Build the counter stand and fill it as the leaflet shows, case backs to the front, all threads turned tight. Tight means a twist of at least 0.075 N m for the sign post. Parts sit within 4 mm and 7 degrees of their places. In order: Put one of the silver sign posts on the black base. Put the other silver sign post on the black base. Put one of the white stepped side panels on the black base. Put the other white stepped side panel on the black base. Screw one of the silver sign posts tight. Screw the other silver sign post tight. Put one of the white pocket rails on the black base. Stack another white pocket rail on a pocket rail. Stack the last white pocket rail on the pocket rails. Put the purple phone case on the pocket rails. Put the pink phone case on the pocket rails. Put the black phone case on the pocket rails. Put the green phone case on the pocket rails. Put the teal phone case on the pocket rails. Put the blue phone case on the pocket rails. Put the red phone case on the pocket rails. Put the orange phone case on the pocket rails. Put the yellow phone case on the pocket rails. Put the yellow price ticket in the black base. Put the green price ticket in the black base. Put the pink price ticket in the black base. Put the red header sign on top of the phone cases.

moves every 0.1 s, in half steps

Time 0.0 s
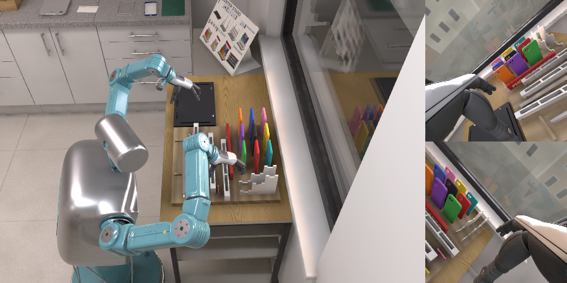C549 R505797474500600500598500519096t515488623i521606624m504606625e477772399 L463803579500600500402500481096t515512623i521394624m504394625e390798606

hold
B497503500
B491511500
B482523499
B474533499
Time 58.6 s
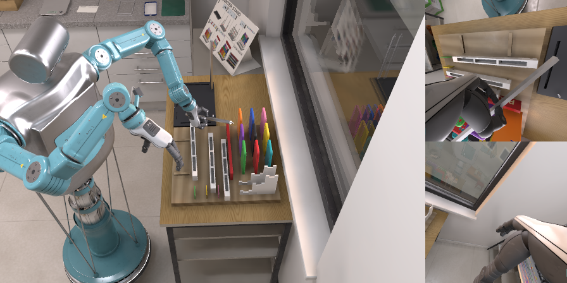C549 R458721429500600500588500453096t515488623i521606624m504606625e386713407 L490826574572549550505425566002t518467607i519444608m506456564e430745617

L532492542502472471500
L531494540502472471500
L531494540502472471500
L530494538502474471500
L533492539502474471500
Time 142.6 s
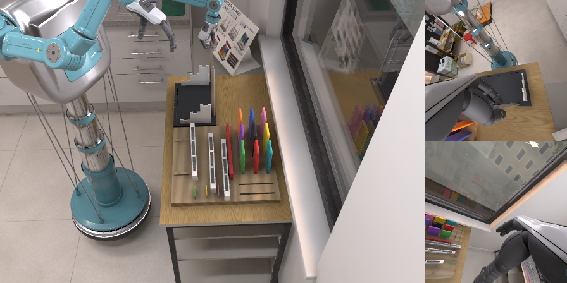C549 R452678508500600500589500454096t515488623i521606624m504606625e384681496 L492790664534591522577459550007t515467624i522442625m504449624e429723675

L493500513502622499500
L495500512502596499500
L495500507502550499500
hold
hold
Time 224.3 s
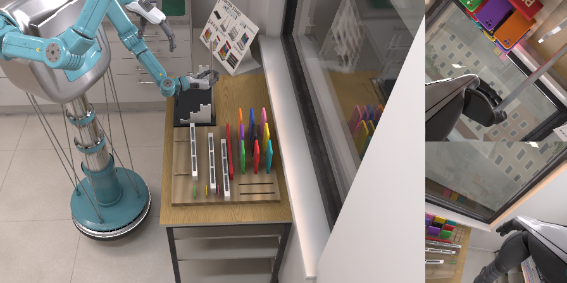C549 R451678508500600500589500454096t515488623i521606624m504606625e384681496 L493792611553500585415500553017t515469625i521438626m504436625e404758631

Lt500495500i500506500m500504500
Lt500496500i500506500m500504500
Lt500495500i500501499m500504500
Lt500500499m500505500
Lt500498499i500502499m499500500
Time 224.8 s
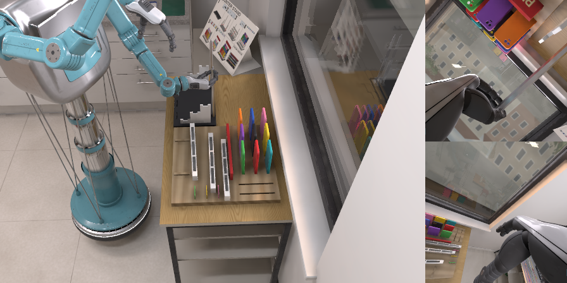C549 R451678508500600500589500454096t515488623i521606624m504606625e384681496 L493792610553500585415500553011t515467625i521440625m504441626e404758631

Lt501490497i499510498m500502499
Lt502481494i499515496m500505497
Lt502475490i499518493m501508496
Lt502476491
hold
Li497517493m500506497
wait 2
L499500503501512502500
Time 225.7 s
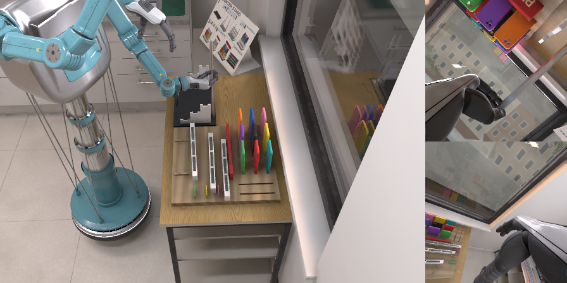C549 R452678508500600500589500454096t515488623i521606624m504606625e384681496 L493792610554500584416500554008t515465624i521442626m504441625e404758631

L496500505501524502500
L494500506500530500500
L496500505500530500500
L497500504502530499500
L497500504502530499500
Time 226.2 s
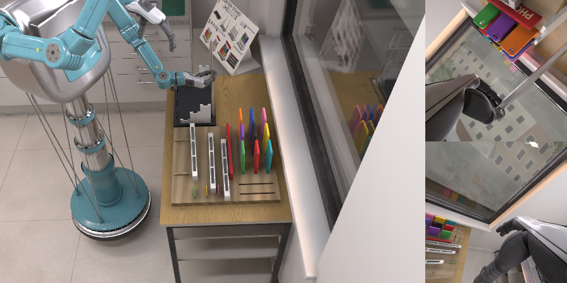C549 R451678508500600500589500454096t515488623i521606624m504606625e384681496 L493792611572500569431500572007t515463624i521441626m504440625e401759647

L496500505500530500500
L497500504500530500500
L497500504500532500500t503480492i499520492m500508496
L497500504500530500500
L498500501500520500500
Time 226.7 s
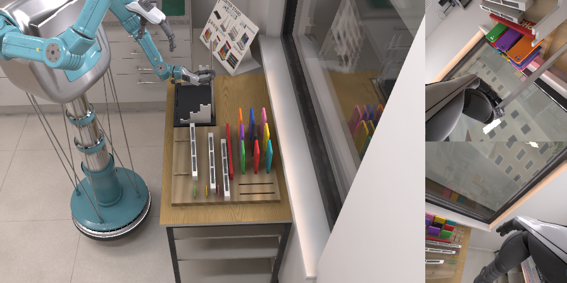C549 R451678508500600500589500454096t515488623i521606624m504606625e384681496 L493792611589500546454500589007t515462624i521441627m504440625e402755661

hold
hold
Lt502485495i499516494m500507497
Lt501495498i500505498m500502499
Lt500501500i500499500m500499500
Lt500501500i500499500m500499500
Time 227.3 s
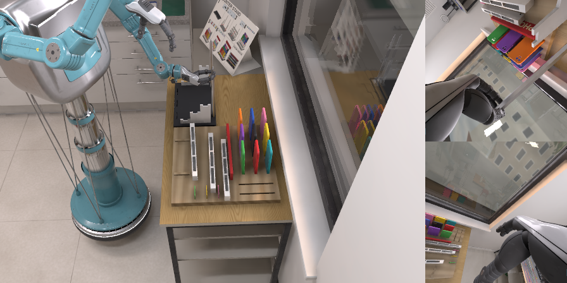C549 R451678508500600500589500454096t515488623i521606624m504606625e384681496 L492792611590500545455500590010t515465624i521439627m504439625e402755663

Lt500501500i500498500m500498500
Lt500501500i500497500m500497500
Lt500505500i500493500m500494500
Lt501509500i500493499m500494500
L501500502t501509500i500496499m500497500
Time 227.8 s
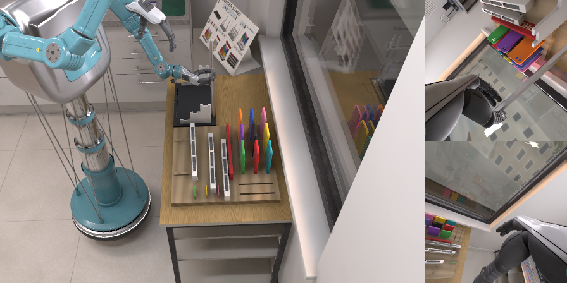C549 R451678508500600500589500454096t515488623i521606624m504606625e384681496 L493792611590500544456500590024t515471624i521433626m504432625e402755663

Lt500504500
hold
hold
L482500492
L462498482
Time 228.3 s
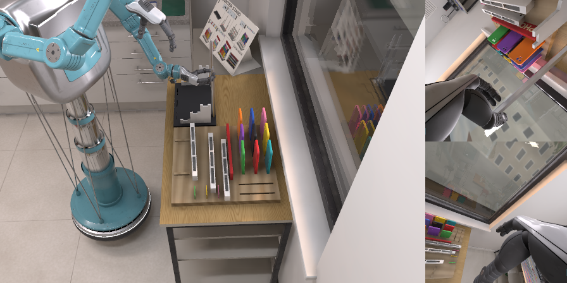C549 R452678508500600500589500454096t515488623i521606624m504606625e384681496 L490792610590500544456500590027t515474624i521432626m504432625e401755663

L449492474
L446484473
L454482475
L468484484
L484490493
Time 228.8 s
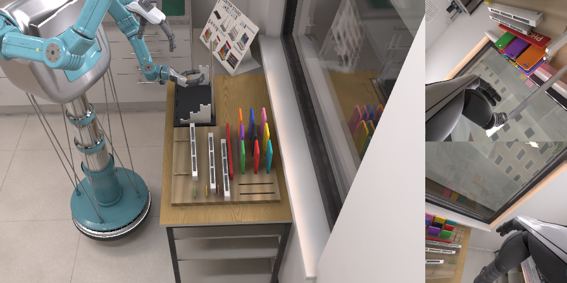C549 R451678508500600500589500454096t515488623i521606624m504606625e384681496 L480789604590500544456500590026t515474624i521432626m504432625e395757663

hold
hold
hold
B502498500
B506493499
L501500497 B513485497
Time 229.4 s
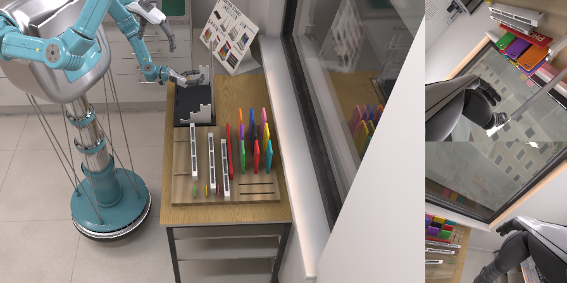C549 R452678507500600500589500454096t515488623i521606624m504606625e385681494 L480788602590500544456500590026t515474624i521432626m504432625e396757662

B520477495
B527470494
B533465493
B537460493
B540455492
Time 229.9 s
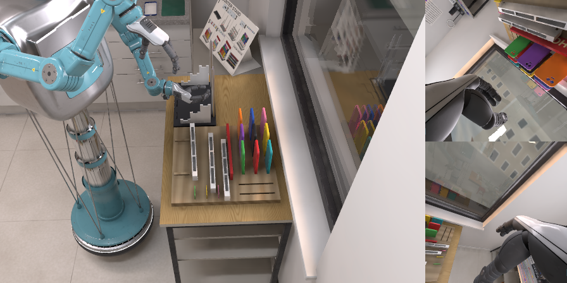C549 R456678479500600500588500452096t515488623i521606624m504606625e388681471 L487788574591500542458500591026t515474624i521432626m504432625e403757639

B542452491
B544450490
B545450490
B544451491
B542453491
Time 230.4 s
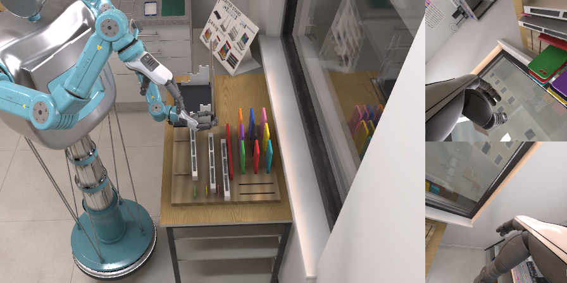C549 R461678439500600500586500449096t515488623i521606624m504606625e393681434 L495788533592500539461500592026t515474624i521432626m504432625e414757601

B540456492
B536460493
B531465494
B525472494
B519479495
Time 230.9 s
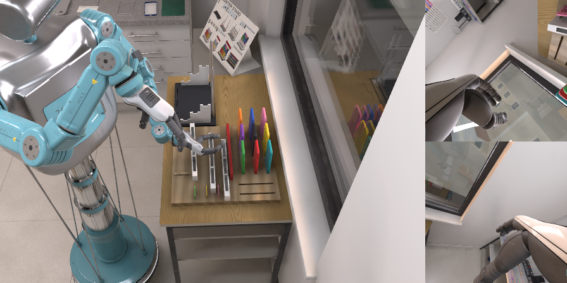C549 R464678410500600500584500446096t515488623i521606624m504606625e395681406 L500788503593500536464499593026t515474624i521432626m504432625e421757572

B512486497
B505494499
hold
hold
hold
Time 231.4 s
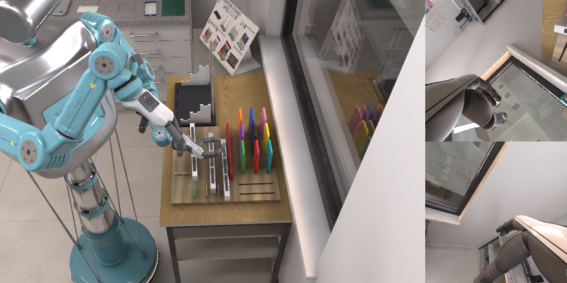C549 R463678408500600500584500446096t515488623i521606624m504606625e395681401 L500788501593500536464500593026t515474624i521432626m504432625e422757567

hold
hold
hold
hold
hold
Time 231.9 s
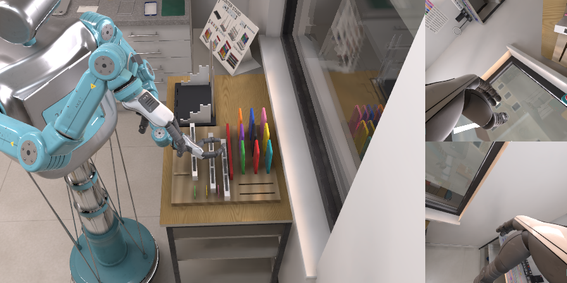C549 R464678408500600500584500446096t515488623i521606624m504606625e395681401 L500788500593500536464500593026t515474624i521432626m504432625e422757567

R500506500 L500506500
R501518497e500516500 L499516498e489522497
R501532497e500530500 L499530498e483540498
R500542500e501542497 L500544500e483550498
R501550502e500548496 L503552501e487550493
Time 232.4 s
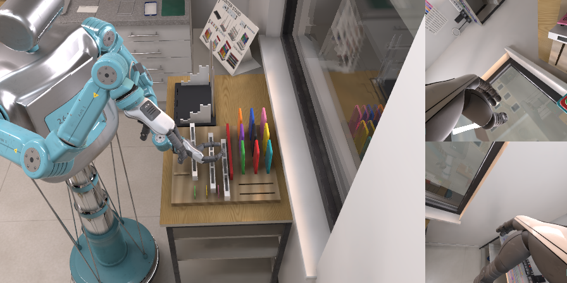C549 R464685407500600500584500446096t515488623i521606624m504606625e395687400 L500796500593500536464500593026t515474624i521432626m504432625e419764566

R500556500e499552494 L501554502e487550493
R500550500e500548496 L500550500e491548496
R500544500e500542496 L499544498e492546498
R500540500e500540496 L500542500e493546499
R500542500e500540496 L500542500e494546501
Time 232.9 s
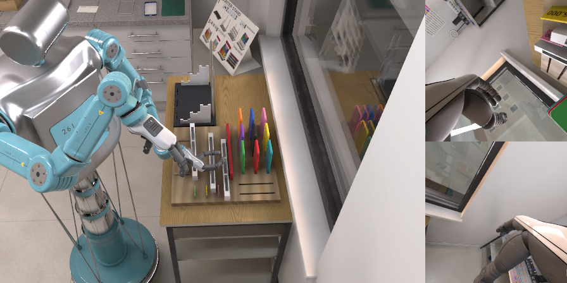C549 R464698407500600500584500446096t515488623i521606624m504606625e395699399 L500808500593500536464500593026t515474624i521432626m504432625e417776565

R500544500e500542496 L500544500e495546498
R500544500e502540495 L500542500e495544498
R500540500e502538495 L500540500e493544499
R500540500e502538495 L500540500e493544499
R500540500e501538493 L500542500e493544499
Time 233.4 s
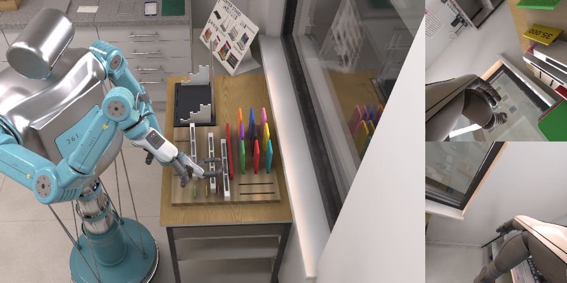C549 R464709407500600500584500446096t515488623i521606624m504606625e396710398 L500819500593500536464500593026t515474624i521432626m504432625e415788565

R500538500e501536493 L500540500e493544499
R500530500e503530496 L500530500e492544502
R498516501 L500516500e492532502
L500504500e493514499
hold
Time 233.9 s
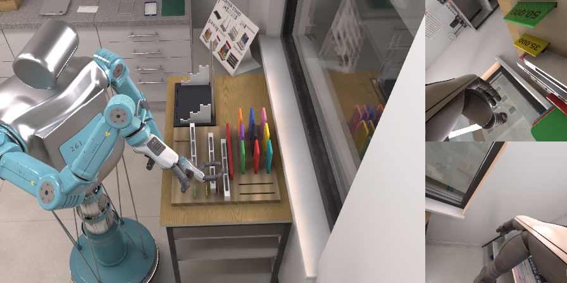C549 R464714408500600500584500446096t515488623i521606624m504606625e396716397 L500824500593500536464500593026t515474624i521432626m504432625e413797565

hold
hold
hold
L495504507494494506500t500503501i500498500m500497500
L489506517487486510500t500508501i500492500m500492500
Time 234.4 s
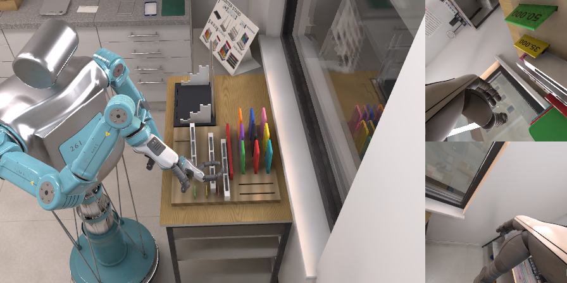C549 R464714408500600500584500446096t515488623i521606624m504606625e396716397 L499825501592503539461501592029t515475624i521431626m504431625e413797564

L486510524483478514500t500510500i500490500m500490500
L484510529479474516500
L483512530478474519500
L484512532478474519500
L484512532477474517500
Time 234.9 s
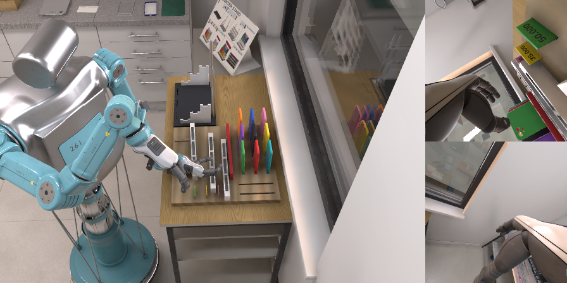C549 R464714407500600500584500446096t515488623i521606624m504606625e396716397 L495828510579525555441510580047t515484624i521422626m504422626e405799562

L485510531477472517500
L485512531478472519500
L484512532478474519500
L484512532477474517500
L484512534477472517500e495500498
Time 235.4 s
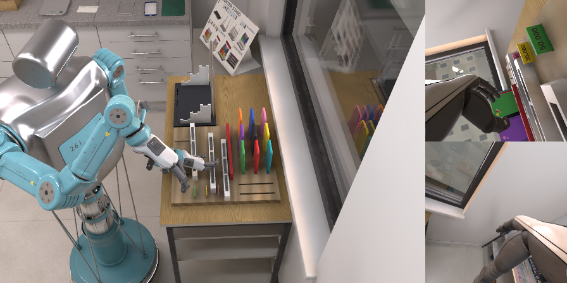C549 R464714407500600500584500446096t515488623i521606624m504606625e396716397 L489833518559549565422514561047t515484624i521422626m504422626e398800559

L486510533478472519500e507498508
L487510535480474518500e503498505
L487512535478474519500e490500499
L484512534477474517500e497500504
L484512534477472517500e508498514
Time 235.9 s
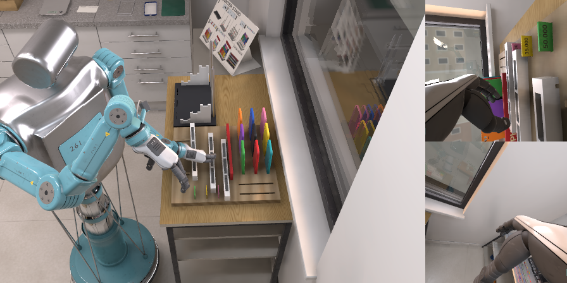C549 R463714407500600500584500446096t515488623i521606624m504606625e396716397 L485836527533569564408510538047t515484624i521422626m504422626e398799560

L485512536478472519500e504498511
L485512536478474519500
L485512536478474519500
L485512536477474517500
L486514537477472517500
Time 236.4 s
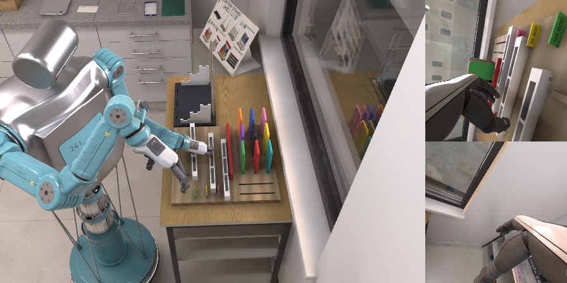C549 R464714407500600500584500446096t515488623i521606624m504606625e396716397 L480840536506585552401499513047t515484624i521422626m504422626e397799561

L486514537478472519500e502496512
L486514537478474519500e507494517
L486512537479474516500e506494519
L485514536479474516500e502496515
L489510529483480514500
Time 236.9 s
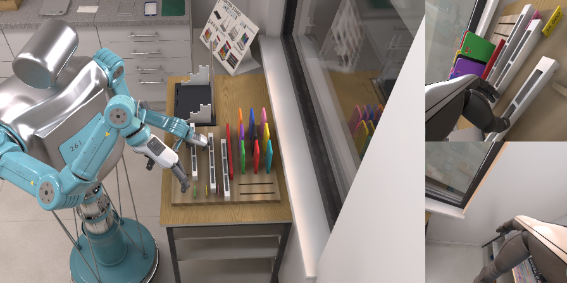C549 R464714407500600500584500446096t515488623i521606624m504606625e396716397 L475844545482592534402484491047t515484624i521422626m504422626e398798565

L491508521488486511500
L495504512
hold
L501500502500500500500
hold
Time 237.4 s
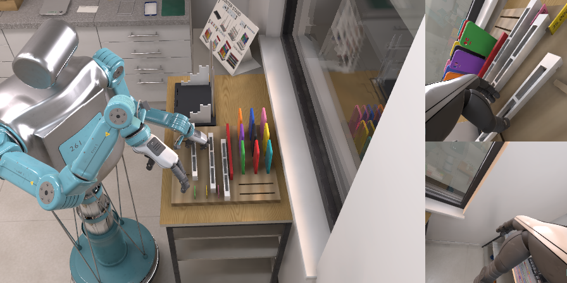C549 R464714407500600500584500446096t515488623i521606624m504606625e396716397 L474845547477593529403480488047t515484624i521422626m504422626e397798565

hold
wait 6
L498512505t500494500i500506500m500505500
L495522507500498500500
L491528509i500506500m500505500
L491526509t500496500i500506500m500506500
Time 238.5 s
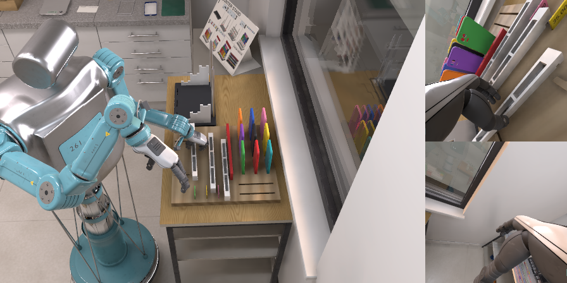C549 R464714408500600500584500446096t515488623i521606624m504606625e396716397 L473848548477593529403480487037t515479624i521428626m504427625e396798566

L493526508t500496500i500506500m500505500
L495522507i500506500m500506500
L496516505t500496500i500506500m500506500
L498506501t500496500i500506500m500506500
Lt500496500i500507500m500506500
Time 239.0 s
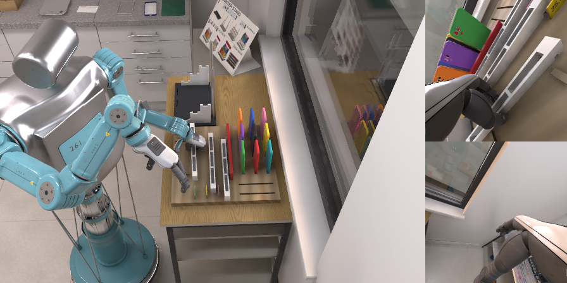C549 R464714407500600500584500446096t515488623i521606624m504606625e396716397 L472853550477593529403480487023t515474624i521436626m504436626e394797566

Lt500496500i500501500m500506500
Lt500501500i500499499m500503500
Lt501492498i499507498m500502499
Lt502484495i499512496m500504497
Lt502478493i499515495m501506496
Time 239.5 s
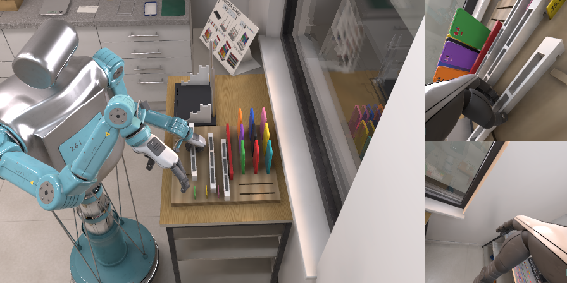C549 R464714407500600500584500446096t515488623i521606624m504606625e396716397 L472853550477593529403480487019t515473624i521440625m504439626e394797566

hold
Lt502480494
Lm500506498
L500486500
L500462500
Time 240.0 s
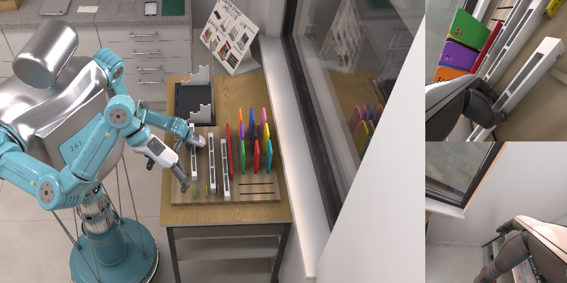C549 R464714407500600500584500446096t515488623i521606624m504606625e396716397 L472853550477593529403480487017t515472624i521440625m504439625e394797566

L498440501
L489426501
L470426512
L447440527501500497500
L440460556502500495500
